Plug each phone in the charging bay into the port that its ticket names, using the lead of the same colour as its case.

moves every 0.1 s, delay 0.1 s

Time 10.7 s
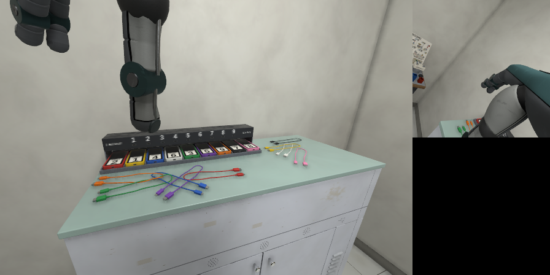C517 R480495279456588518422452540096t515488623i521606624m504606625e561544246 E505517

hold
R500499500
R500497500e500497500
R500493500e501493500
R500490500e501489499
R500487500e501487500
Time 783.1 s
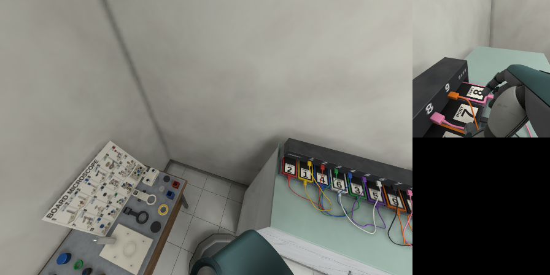C555 R718663276525576560593499462045t516507621i515590624m506543574e615566233 E560555

R444490480500500501500t500494504i500503502
R444490480
R444490480t500498500i500502500
R444489480500500501500t499499500
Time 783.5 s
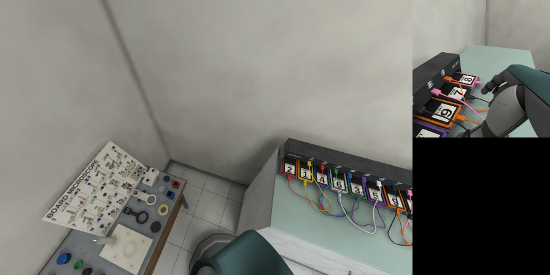C555 R694658267525576560592499462052t516501625i515593626m506543574e602550228 E560555

R444489481
R446490482500500501500
R456492485
R470495489
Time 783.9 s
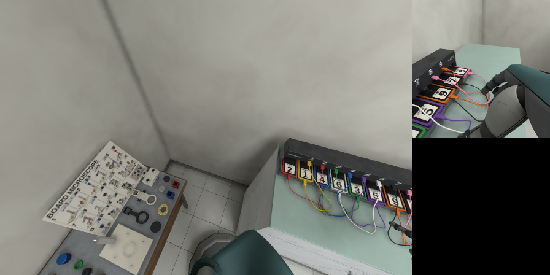C555 R673653259526576559592499461053t515500625i515593625m506543574e589540223 E560555

R485498495500500501500
hold
hold
R500500501
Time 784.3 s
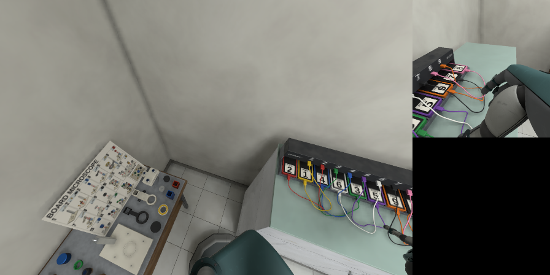C555 R668653258525576559592500461053t515500625i515593625m506543574e586538222 E560555

R502500502t500503499i500495497
R514503508500499500500t500508494i500487486
R527507516500498500500t500511487i501487483
R539511523500498500500t500511484i501490487
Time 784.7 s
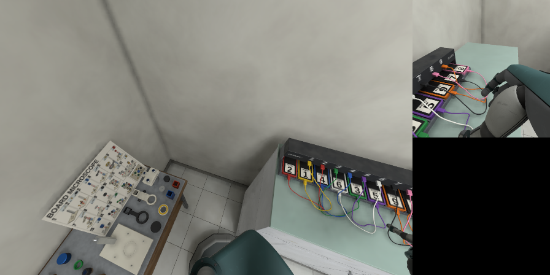C555 R674654261525576560592500462037t515509619i515580613m506543574e590541224 E560555

R547512527500498500500t501510488i502490495
R550512529500498500500t501512494i501490499
R550512529500498500500i501495500
R550513529500498499500t500503499i500496500
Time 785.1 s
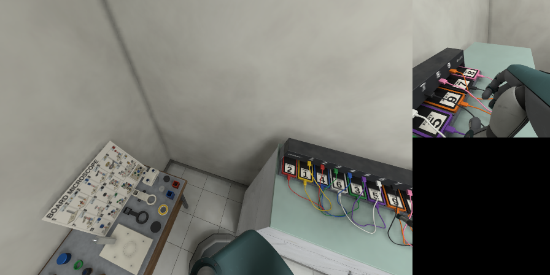C555 R694660273522577560594501465019t517523607i517569608m506543574e603552231 E560555

R551513529500498499500t500500499i500498500
R551513529
R549513528501499499500t501503500
R544513526500499499500t501500500i500499499
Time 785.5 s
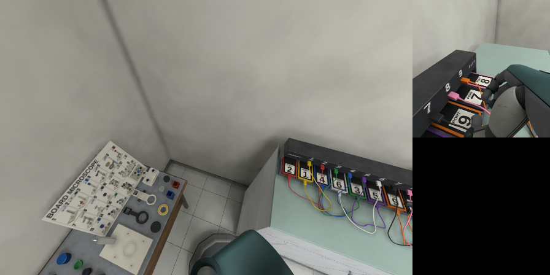C555 R715666286520577561595500467017t517524606i517568608m506543574e615569237 E560555

R537514523500499499500t500502500i500496499m500500499
R524515518500499499500t500501500i500499500m501500500
R513516513501499499500t500503499i500498499
R506517511t500502500i500501500m500500501
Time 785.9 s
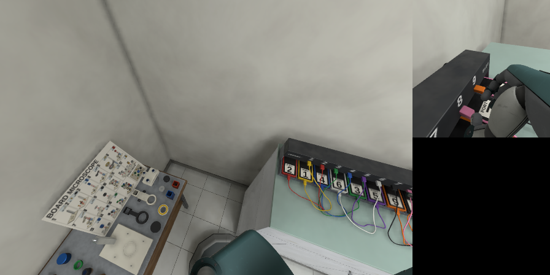C555 R726672295519577561595500469014t517526606i517566607m507543574e621583241 E560555

R504517510500499500500
R504514508500499500500
R503510506t500505500i500496500
hold
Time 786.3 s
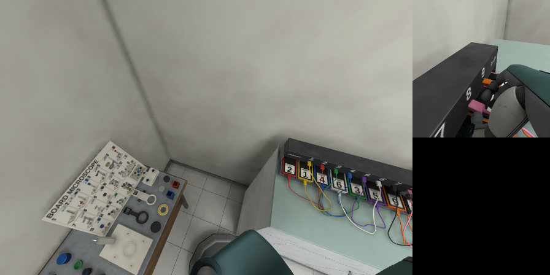C555 R728678299519577562596500471011t517528606i517566607m506543574e623590243 E560555

Ri501495500
Rt500498500i500495500
hold
Ri500495501
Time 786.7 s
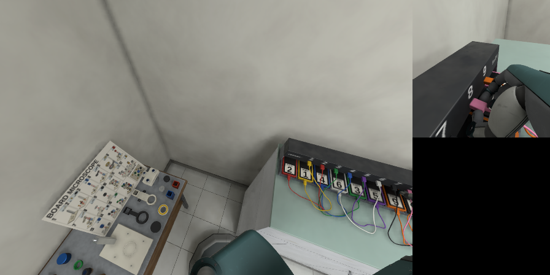C555 R728678299519576562596500471008t517529607i518560608m506543574e623590243 E560555

Ri500495500
Rt500502499i500499499
Rt501505498i501498497m500500498
Rt501507497i501495496m500500497
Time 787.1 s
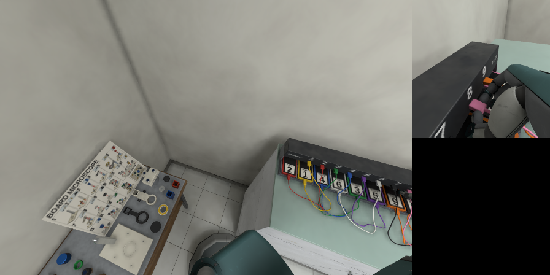C555 R728678299519576562596500471006t517530606i518558608m506543574e623590243 E560555

Rm500500497
R500500501t500506498i501492497m500500497
R501500501t500505498i501493497m500500497
R501500502t500502499i501494498m500500497
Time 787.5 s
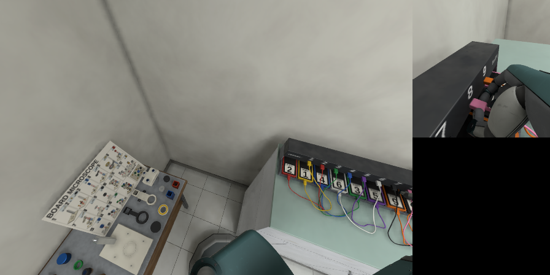C555 R728678299519576562596500471004t517533606i518559608m506544570e623591243 E560555

Rt500503499i501493497m500500497
R501500502t501504499m500500497
Rt501505498i502492496m500500497
R501500502i502491496m500500497
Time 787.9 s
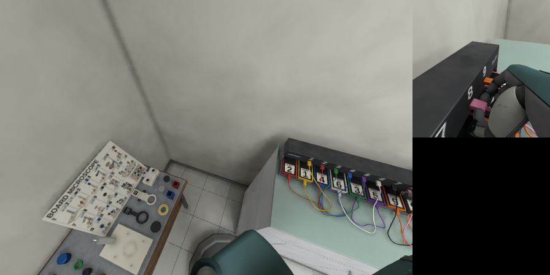C555 R728678299519576562596500471004t517533606i518559608m506544566e623591243 E560555

Rt501506497m500500497
Rm500501498
hold
Rm500501499
R500500502t502505498i501491496
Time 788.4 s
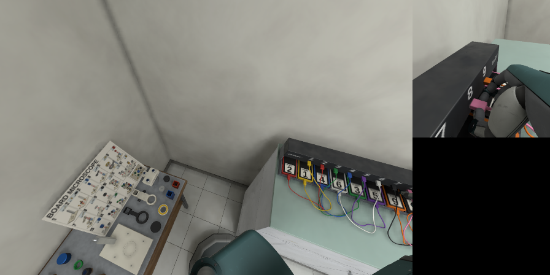C555 R728678299519576562596500471004t517533606i519559609m506545563e623591243 E560555

Rt501502499i501496498
Rt500499500i500501500m500500501
R500500501t500497501i500503500
Rt500495501i500504499
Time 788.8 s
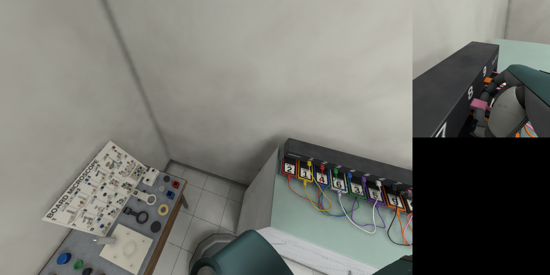C555 R728678299519576562596500471006t517532606i519561609m506545563e623591243 E560555

Rt500494500i499506499m500499503
R501500499t501497500m500499506
Ri499502500m500500506
R500500499t500499500i499502500m500500506
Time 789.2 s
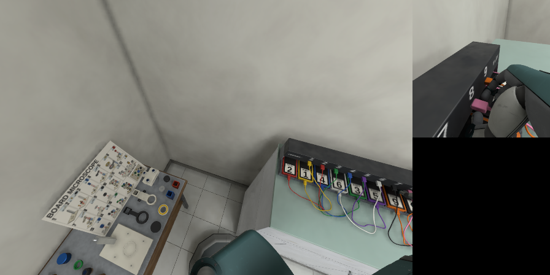C555 R728678299519576562596500471013t517527606i518567608m506544569e623591243 E560555

R499497497m500500505
R497493493
R496488490500501500500m500500502
R495484488500501500500
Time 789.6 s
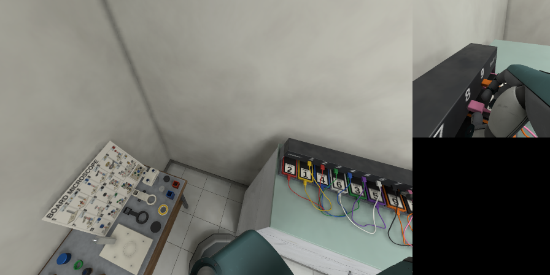C555 R727676296519576561595500470015t517526606i517568608m506544574e622587242 E560555

R493481487500501500500
R490480488500501500500
R474484498500499500500
R455492510500496500500
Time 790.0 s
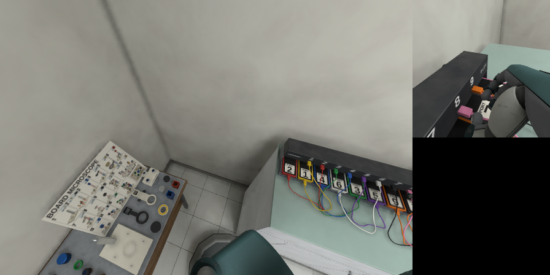C555 R721668292520576562595500469015t517526606i517568608m506544574e618576240 E560555

R442498517500494501500
R439501520500493501500
R438502521500492501500
R438502522500492500500
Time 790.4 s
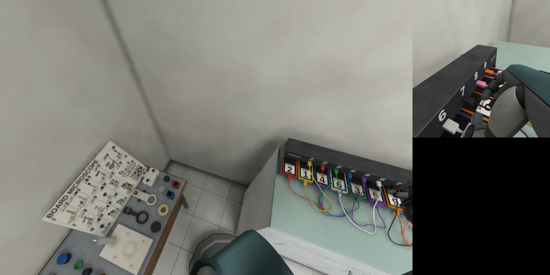C555 R697668299514576563598500478015t517526606i517568608m506544574e609564243 E560555

R437502523500491500500
R437503523500491501500
R447506521500492501500
R462511519500493501500
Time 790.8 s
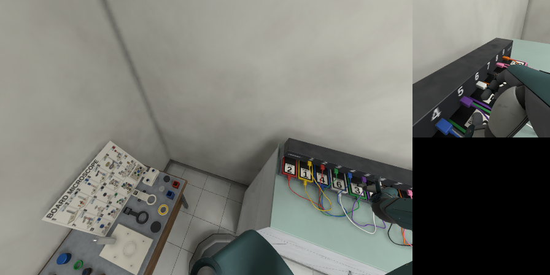C555 R672669307507576564599500490015t517526606i517568608m506544574e600557247 E560555

R478517517500495501500
R492521513
R499519509
R501514506500499500500
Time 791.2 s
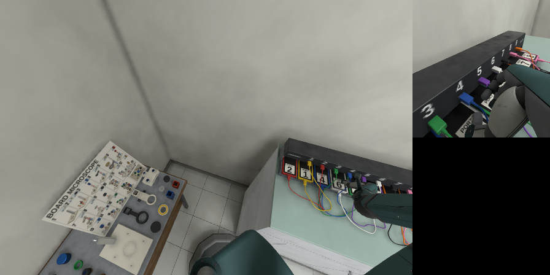C555 R667676312504576565600500494015t517526606i517568608m506544574e601562251 E560555

R499508505
R498503506500499500500
R498501506500499500500
R500500505
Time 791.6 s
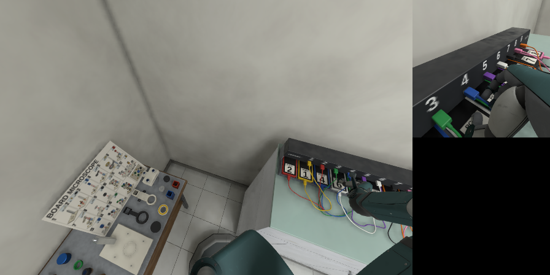C555 R666679315503576565600500496015t517526606i517568608m506544574e602564253 E560555

R501500505500499500500
R502500506
R502499507
R502499508
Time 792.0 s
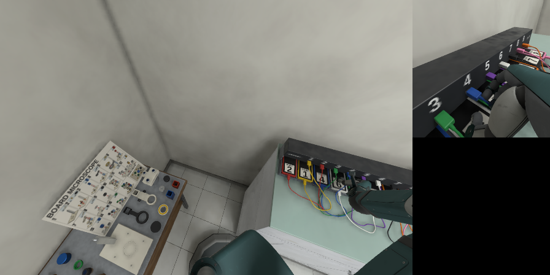C555 R667679317502576565600501496015t517526606i517568607m506544574e602564254 E560555

R501499508
hold
hold
R500496502
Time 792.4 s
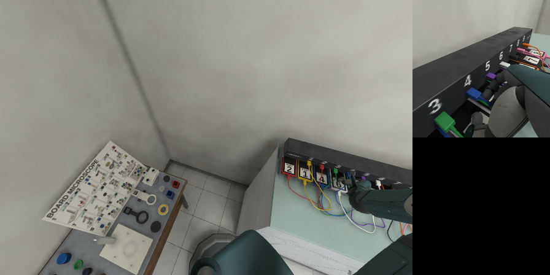C555 R667679317502576565600501496014t517526606i517567607m506544574e602565254 E560555

R499492496500500499500m500500501
R499484491500501499500
R498476486500501500500t499494501i499506500
R492472479499502500500t498487507i498516509
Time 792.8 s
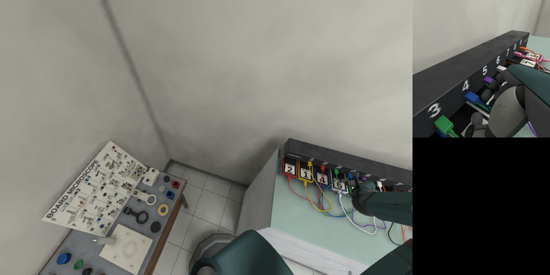C555 R667672312504576565600500494017t517525606i517570608m506544575e600559250 E560555

R482471474t499483514i498524517
R469473470500501500500t500480516i499518514
R459476465t502487510m500500499
R455478463500501500500t501493504
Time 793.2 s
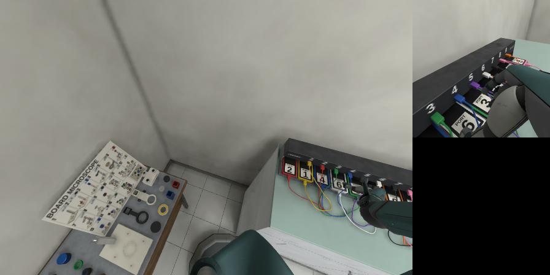C555 R655661300505576564600500492052t516502624i515594625m506544575e589546241 E560555

R455479464t499498500
R463483471t499499500
R473488479t499499500
R485494490
